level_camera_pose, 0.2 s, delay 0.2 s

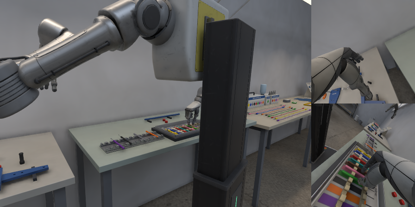R 247 359 1239, -7 100 -4, -83 -8 -55, 9, tips 16 35 135, 17 74 138, 7 47 72, -11 46 63. L -437 86 789, 0 100 0, 77 0 -64, 104, tips 9 10 133, 25 -112 135, 6 -113 135, -11 -113 131. Base. Camera 1261, 0 18 98, 100 -2 0
R562590560493600496417492445009t500500500i500500500m500500500r500500500 L391522447500600500577500436104t500500500i500500500m500500500r500500500 B500500500

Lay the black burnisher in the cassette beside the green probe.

R545584549494600496417493445004i500492498m500500507r500498507
